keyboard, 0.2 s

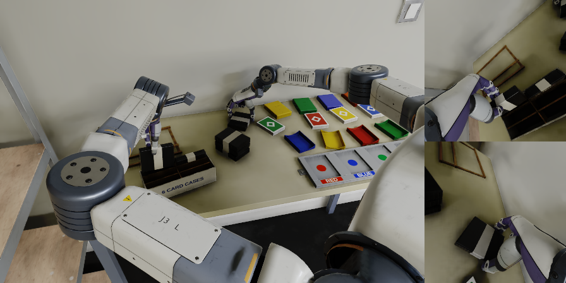R 95 655 965, 0 100 0, -93 0 37, 71, tips 15 -1 124, 24 84 125, 6 86 125, -10 40 66, -21 39 59. L -195 536 640, -6 98 -21, 41 -17 -90, 17, tips 15 -29 124, 23 -61 125, 7 -61 125, -10 -43 56, -22 -42 51. Base. Camera 671, -2 63 78, 100 3 0

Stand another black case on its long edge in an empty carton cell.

R> x1 index 1 0 0 middle 0 -3 0 L> d2 f4 s7 i5 x15
